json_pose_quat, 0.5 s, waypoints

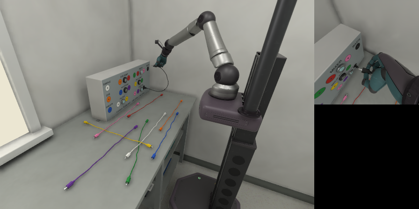R 623 -372 1122, 43 38 -82, 22 -92 -32, 2, tips 17 34 106, 18 58 107, 6 45 63, -10 43 55, -22 42 50. Base. Camera 74 862 1455, 34 -82 -45, -92 -40 4
{"arm": {"position": [0.623, -0.372, 1.122], "rotation": [0.184, -0.950, -0.070, -0.241], "gripper": 0.002, "thumb": [0.017, 0.034, 0.106], "index": [0.018, 0.058, 0.107], "middle": [0.006, 0.045, 0.063], "ring": [-0.010, 0.043, 0.055], "little": [-0.022, 0.042, 0.050]}, "base": [0.000, 0.000, 0.000]}

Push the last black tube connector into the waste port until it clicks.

{"arm": {"position": [0.679, -0.465, 1.069], "rotation": [-0.008, -0.959, 0.023, -0.284], "gripper": 0.000, "thumb": [0.022, 0.061, 0.086], "index": [0.025, 0.033, 0.087], "ring": [-0.010, 0.044, 0.055], "little": [-0.022, 0.043, 0.050]}}
